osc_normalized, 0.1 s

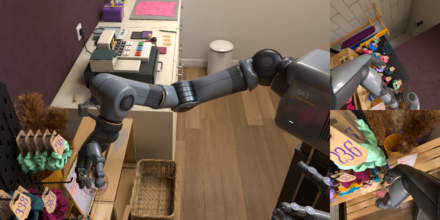R 723 -270 309, 48 62 -62, 18 -76 -62, 55, tips 17 10 124, 26 79 124, 6 85 124, -15 79 121. L 489 106 444, 26 -95 17, -96 -26 4, 96, tips 17 13 122, 29 -106 124, 6 -107 125, -18 -107 121. Camera 918 231 924, -52 -60 -61, -75 66 -1

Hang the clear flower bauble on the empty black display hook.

[0.015, -0.013, 0.006, 0.000, 0.000, 0.000, 0.15, 0.000, 0.000, 0.000, 0.000, 0.000, 0.000, 0.000, 0.000, 0.000, 0.000, 0.000, 0.000, 0.000, 0.000, 0.000, 0.000, 0.000, 0.000, -1.00, 0.000, 0.000, 0.000, 0.000, 0.000, 0.000, 0.000, 0.000, 0.000, 0.000, 0.000, 0.000]
